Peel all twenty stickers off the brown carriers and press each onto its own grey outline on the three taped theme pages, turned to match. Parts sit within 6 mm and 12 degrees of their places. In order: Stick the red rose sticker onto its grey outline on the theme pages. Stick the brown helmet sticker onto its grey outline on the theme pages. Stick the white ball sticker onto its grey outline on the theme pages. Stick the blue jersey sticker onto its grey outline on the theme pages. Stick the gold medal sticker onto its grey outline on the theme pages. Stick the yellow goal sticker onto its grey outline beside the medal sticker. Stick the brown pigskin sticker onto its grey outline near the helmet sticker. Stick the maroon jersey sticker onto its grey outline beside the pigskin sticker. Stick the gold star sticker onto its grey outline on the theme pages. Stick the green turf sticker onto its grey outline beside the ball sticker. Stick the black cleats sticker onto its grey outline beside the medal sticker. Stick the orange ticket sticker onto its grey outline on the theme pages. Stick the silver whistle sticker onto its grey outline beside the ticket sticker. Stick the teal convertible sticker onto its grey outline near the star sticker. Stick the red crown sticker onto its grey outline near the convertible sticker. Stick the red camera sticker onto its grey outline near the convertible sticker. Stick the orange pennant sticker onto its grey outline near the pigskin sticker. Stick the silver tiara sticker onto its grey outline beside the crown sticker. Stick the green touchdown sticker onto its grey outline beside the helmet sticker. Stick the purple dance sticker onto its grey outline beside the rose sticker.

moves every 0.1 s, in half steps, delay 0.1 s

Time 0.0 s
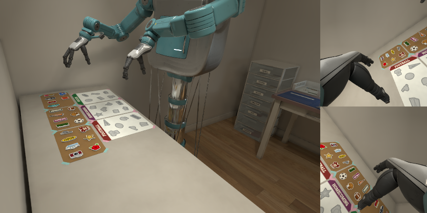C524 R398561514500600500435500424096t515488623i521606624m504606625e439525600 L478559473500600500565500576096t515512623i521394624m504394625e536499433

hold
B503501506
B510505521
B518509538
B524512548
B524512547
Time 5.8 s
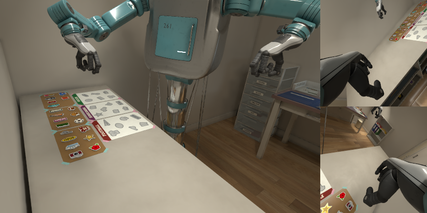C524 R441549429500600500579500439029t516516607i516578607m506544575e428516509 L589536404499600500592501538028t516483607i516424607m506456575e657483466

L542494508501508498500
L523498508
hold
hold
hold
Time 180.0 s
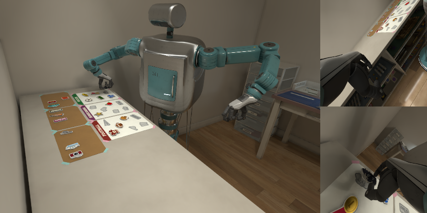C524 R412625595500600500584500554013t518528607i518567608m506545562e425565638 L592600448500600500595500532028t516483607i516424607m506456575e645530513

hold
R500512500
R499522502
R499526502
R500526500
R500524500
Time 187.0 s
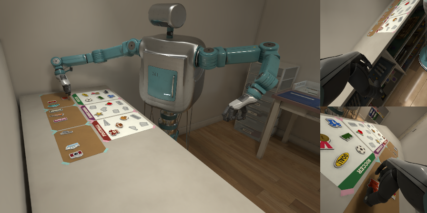C524 R354628561501600500560500420029t516516607i516577607m506543574e400568604 L592600448500600500595500532028t516483607i516424607m506456575e645530513

R488500485
hold
hold
hold
R500512500
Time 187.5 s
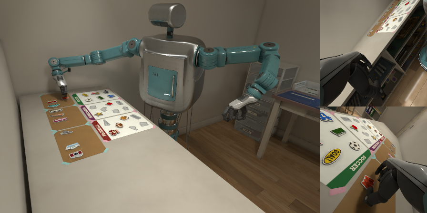C524 R351628558500600500557500418029t516516607i516577607m506543574e399569599 L592600448500600500595500532028t516483607i516424607m506456575e645530513

R500522500
R501524498498498499500
R500520500
R500516500
R500512500
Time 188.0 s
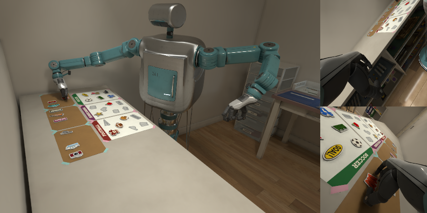C524 R351633558501600500557499418029t516516607i516577607m506543574e399571596 L592600448500600500595500532028t516483607i516424607m506456575e645530513

R500506500
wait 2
Rt501505500i501495501
hold
Ri501495500
Rt500500499i500495500
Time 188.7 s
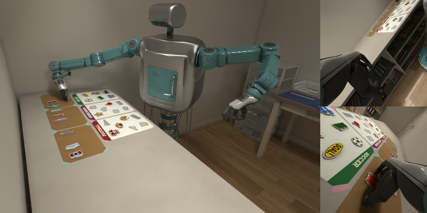C524 R351634558500600499558499418024t516520607i517574608m506543574e399572596 L592600448500600500595500532028t516483607i516424607m506456575e645530513

Rt500498500i500495500
R500502500i499500500
Rt500503500i500498499m500500499
Rt500505499i500497498m500500497
Rt500505499i501495499
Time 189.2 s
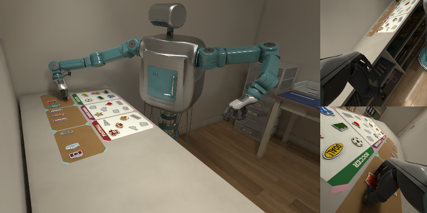C524 R352634558501600499558499418022t516520606i517571607m506543574e399572595 L592600448500600500595500532028t516483607i516424607m506456575e645530513

R500498500t500506499i501493499m500500497
R500496500i501492498m500500497
R500492500t500507498i501491497m500500497
R500488500t501508498m500500497
R500484500
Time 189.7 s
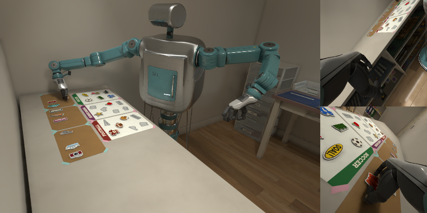C524 R351633558500600500558499418022t516520607i517571608m506543569e399572596 L592600448500600500595500532028t516483607i516424607m506456575e645530513

R511486493500502500500t501510497i502490496m500500497
R534488482
R559488470499504502500m500500497e517476574
R582488459499506502500
R597488451501506498500
